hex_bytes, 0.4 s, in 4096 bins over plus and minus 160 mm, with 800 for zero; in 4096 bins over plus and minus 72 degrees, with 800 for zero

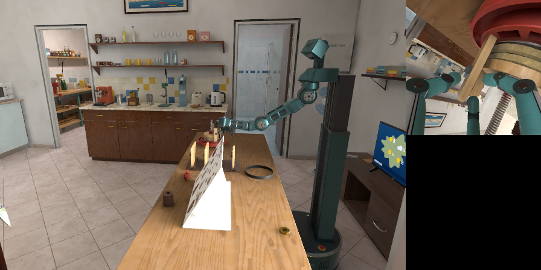R 129 508 1956, -33 44 83, -93 1 -38, 39, tips 0 -30 152, 22 13 151, -24 14 152. Base. Camera 635, 0 28 96, 100 0 0

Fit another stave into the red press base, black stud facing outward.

71C7FF5757D37D3858AB08008008007F37F77FF800800800800800800
